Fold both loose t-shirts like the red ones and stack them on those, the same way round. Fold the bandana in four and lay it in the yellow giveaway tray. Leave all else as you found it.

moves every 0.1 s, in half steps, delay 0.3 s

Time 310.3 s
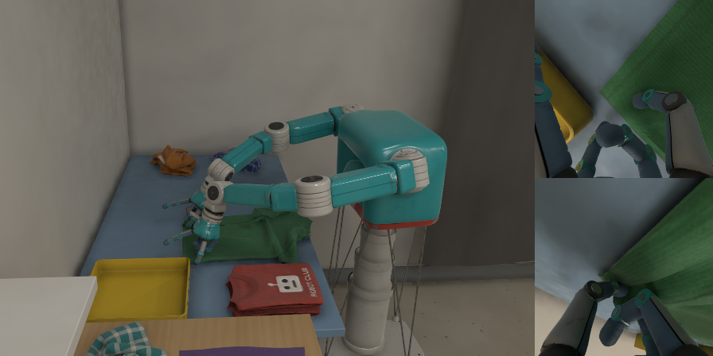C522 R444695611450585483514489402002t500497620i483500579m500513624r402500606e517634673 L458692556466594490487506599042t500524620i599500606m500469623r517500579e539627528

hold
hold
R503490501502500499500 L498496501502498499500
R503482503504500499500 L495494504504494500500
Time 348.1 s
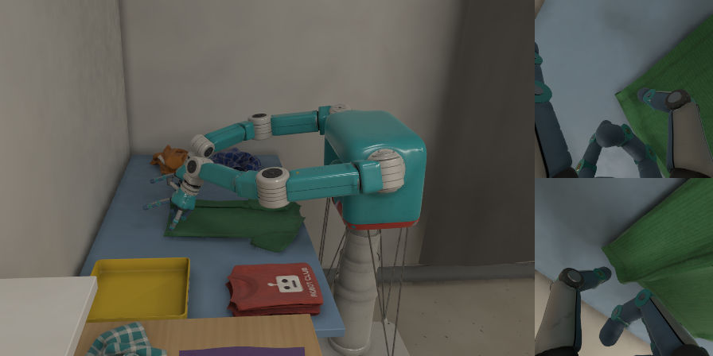C522 R426686648454589494512500401043t500472623i483500579m500528624r402500606e502631703 L433684595456590495489500599046t500530623i599500606m500471623r517500579e514632553

R507482497499502503500 L531480490500500494500
R508484493 L542482486502500493500
R509484490501500502500 L555482481503500490500
R511484483501500504500 L569480478501500487500
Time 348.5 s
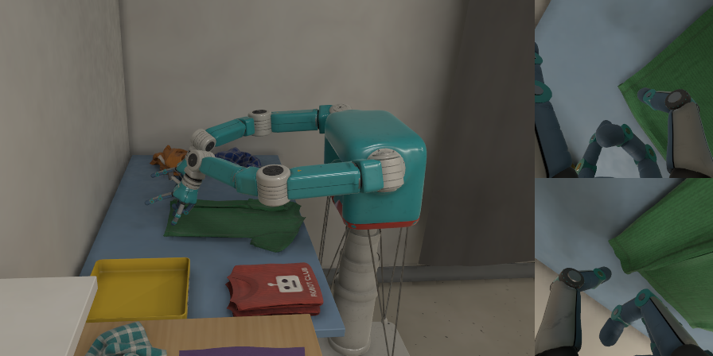C522 R427681648454589495512500401043t500472623i483500579m500528624r402500606e501630704 L436680594459591495489500599046t500530623i599500606m500471623r517500579e514630550

R512486476500500504500 L580482475501500487500
R513488472 L588484472501500487500e521502438
R514488469500500504500 L592486473502500484500e524506441
R513490467500500504500 L594488476502500484500
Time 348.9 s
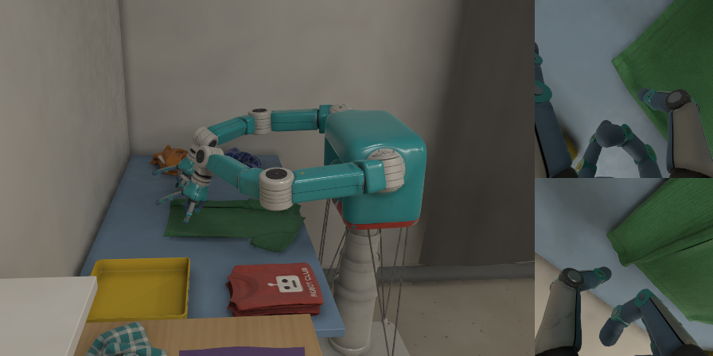C522 R429678645451587495511501401043t500472623i483500579m500528624r402500606e501628703 L450676589467594496489500599046t500530623i599500606m500471623r517500579e517628536

R513492467500500504500 L591490480501500485500
R511494468500500504500 L586492484501500487500
R510496466 L579494488502500489500
R508496467500500504500 L576500492502500489500
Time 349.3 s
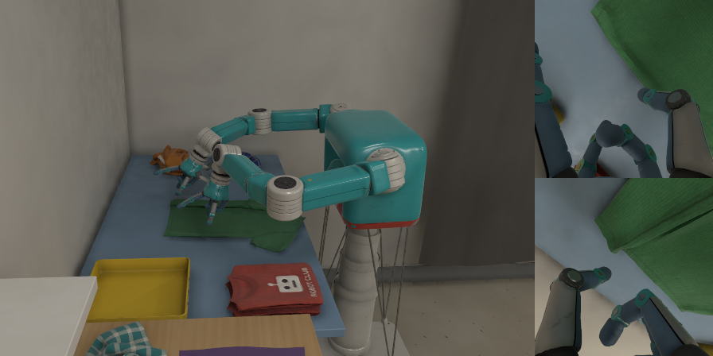C522 R431677639449586495511500401043t500472623i483500579m500528624r402500606e501628700 L467674584475597498489499599046t500530623i599500606m500471623r517500579e521629526

R508496467 L571504494502500489500
R509498469499500503500 L567508495500500489500
R510500466499500503500 L566510498501500491500
R510500466500500504500 L563514497501498491500
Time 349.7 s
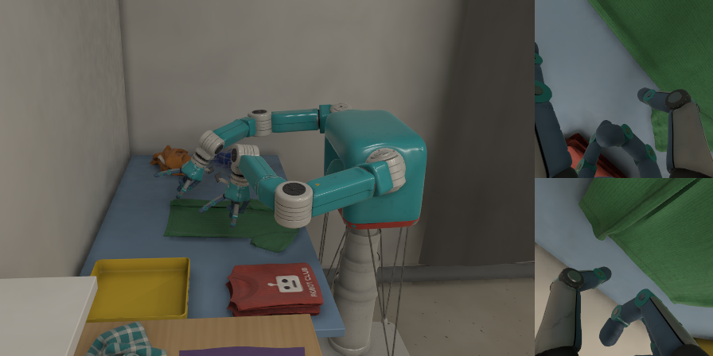C522 R433676631447584494511501401043t500472623i483500579m500528624r402500606e501628694 L487674581485599499489500599046t500530623i599500606m500471623r517500579e527629517

R510498466 L559516498501500491500
R507498467499500503500 L556518500502500493500
R507500467499500503500 L554520501502500493500
R507500467500500504500 L549520500502500493500
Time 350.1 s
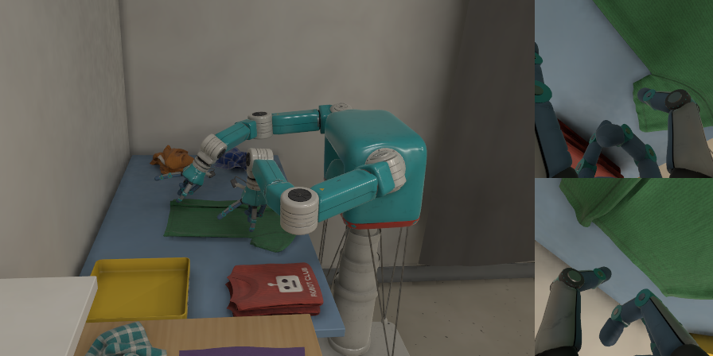C522 R434677625445583494511500401043t500472623i483500579m500528624r402500606e502629689 L499677580491600499488500599046t500530623i599500606m500471623r517500579e529631514

R507500469 L546518502500500494500
R507500474 L542518503500500496500
R508502476 L538518504500500496500
R505502479499500503500 L533516502
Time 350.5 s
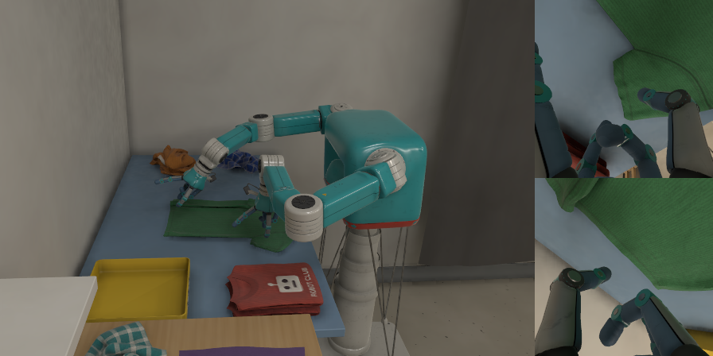C522 R436677617443582494511500401043t500472623i483500579m500528624r402500606e503629681 L512682580496600500489499599046t500530623i599500606m500471623r517500579e532635511

R504500481 L529514502501500497500
R505498490 L518506502
R503498497
hold
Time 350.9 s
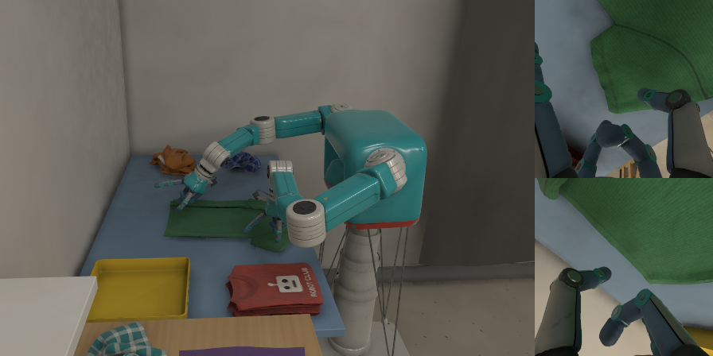C522 R436678612442581494511500401043t500472623i483500579m500528624r402500606e505630676 L520686581499600500489500599046t500530623i599500606m500471623r517500579e534638510

hold
L501498502
R501496497 L504498505 B502500503
R503496492500498500500 L507498506500502500500 B505500508
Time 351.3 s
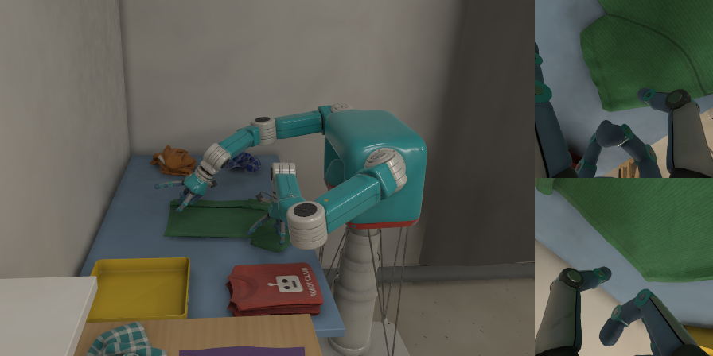C522 R437678611442581494511500401043t500472623i483500579m500528624r402500606e505630676 L521687581500600501489499599046t500530623i599500606m500471623r517500579e534638510

R504498481500496500500 L511498506 B507500515
R507496474500494500500 L516496507500502500500 B508501519
R508494476 L516496509498504501500 B509501518
L511498511498504501500 B509502515
